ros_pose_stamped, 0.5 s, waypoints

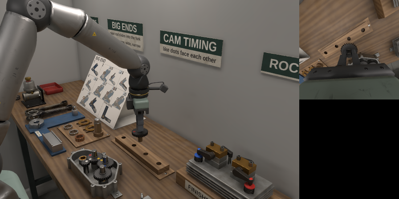R 542 50 147, 0 0 -100, -44 -90 0, 16. Camera 53 -646 597, 56 74 -38, 79 -61 -1
pose: {position: {x: 0.5423, y: 0.0505, z: 0.1472}, orientation: {x: -0.974, y: 0.227, z: -0.001, w: 0.000}}
gripper: {position: 0.0164}

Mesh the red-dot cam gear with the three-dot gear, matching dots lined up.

pose: {position: {x: 0.4831, y: 0.0841, z: 0.1503}, orientation: {x: -0.984, y: -0.178, z: 0.000, w: 0.002}}
gripper: {position: 0.0005}
